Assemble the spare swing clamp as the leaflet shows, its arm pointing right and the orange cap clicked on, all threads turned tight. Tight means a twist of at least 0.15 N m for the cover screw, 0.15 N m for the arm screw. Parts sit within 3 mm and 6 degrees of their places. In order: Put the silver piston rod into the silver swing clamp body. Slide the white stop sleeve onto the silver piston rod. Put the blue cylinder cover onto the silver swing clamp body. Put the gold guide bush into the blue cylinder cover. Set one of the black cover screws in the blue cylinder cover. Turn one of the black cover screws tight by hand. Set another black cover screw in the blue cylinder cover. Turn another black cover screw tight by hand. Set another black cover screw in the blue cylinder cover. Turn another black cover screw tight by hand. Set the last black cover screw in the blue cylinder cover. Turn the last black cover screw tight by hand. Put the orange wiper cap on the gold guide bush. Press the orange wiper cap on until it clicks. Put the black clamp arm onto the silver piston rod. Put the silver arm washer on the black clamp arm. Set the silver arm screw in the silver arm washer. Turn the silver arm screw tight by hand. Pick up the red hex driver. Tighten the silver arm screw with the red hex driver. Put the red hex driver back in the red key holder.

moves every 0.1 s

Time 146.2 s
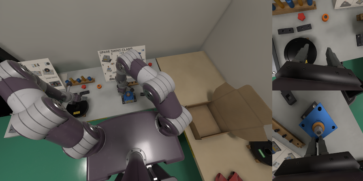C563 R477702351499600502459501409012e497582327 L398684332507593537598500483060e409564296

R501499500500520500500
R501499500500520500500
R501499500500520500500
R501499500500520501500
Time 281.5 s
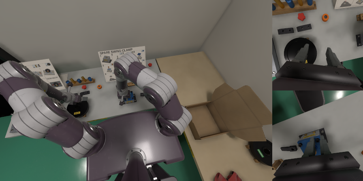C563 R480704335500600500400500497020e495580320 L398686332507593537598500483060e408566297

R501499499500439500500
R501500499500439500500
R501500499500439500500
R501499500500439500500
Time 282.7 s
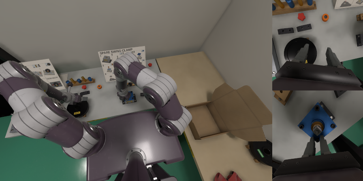C563 R480704335500600500590500457020e495580320 L398686332507593537598500483060e408566297

R501499500499446501500
R501499500500458500480
R501499499500491500500
R501499499500525500500
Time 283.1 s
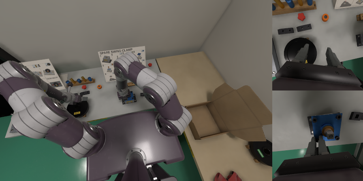C563 R480704335500600500598500520012e495580321 L398686332507593537598500483060e408566297

R501499499500548500500
R501500499501558500500
R501500499501561500500
R501500499500561500500
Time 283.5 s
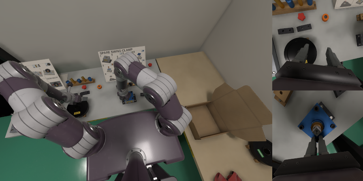C563 R480704336500600501584501446012e495580321 L398686332507593537598500483060e408566297

R501500499499561500500
R501500499500560500500
R501500499500560500500
R500500499500562500500
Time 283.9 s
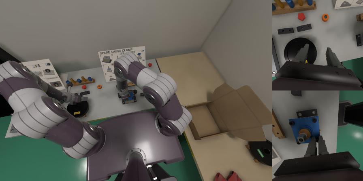C563 R480704336500600500511500401012e495580321 L398686332507593537598500483060e408566297

R500500499500561500500
R500500499500561500500
R500500500500561500500
R501500500500561500500
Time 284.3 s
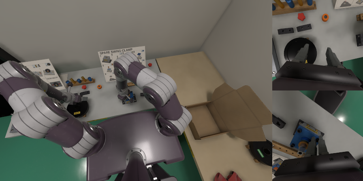C563 R480704335500600500430500428012e494580321 L398686332507593537598500483060e408566297

R501500500501562500500
R501500500501561500500
R501500500500560500500
R501500500500562500500
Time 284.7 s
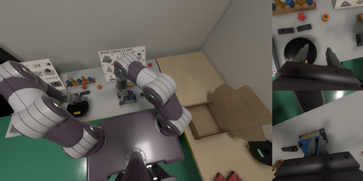C563 R480704336500600500400500509012e495580321 L398686332507593537598500483060e408566297

R501500500501561500500
R501500500501561500500
R501500500501561500500
R501500500501561500500
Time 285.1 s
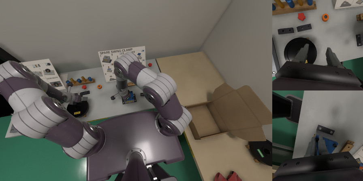C563 R480704336500600500444500583012e495580321 L398686332507593537598500483060e408566297

R501500499501562500500
R501499499501559500500
R501499499500543500500
R501499499500478500500
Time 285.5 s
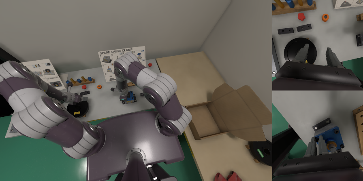C563 R480704335500600500519500598013e495580321 L398686332507593537598500483060e408566297

hold
hold
hold
hold
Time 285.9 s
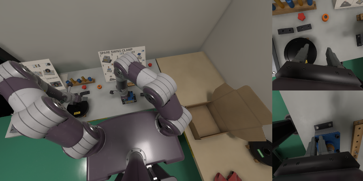C563 R480704335500600500487500599012e495580320 L398686332507593537598500483060e408566297

R501499499500501500510 L503502504
R501498499500501500508 L505505511500501500500
R501493499 L508510521501503500500
R502485500 L511514530501504500500
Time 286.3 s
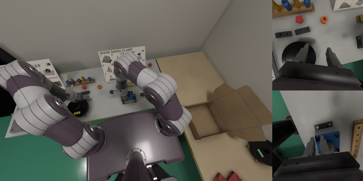C563 R480703335500600500487500599020e495579320 L400690339508593537598500480060e409568301

R505472501500501501500 L513518538501504500500
R510462503501503501540 L514520542502504500500
R523462506502509501500 L515520544502505500500
R537470510503514502500 L515520543502505500500
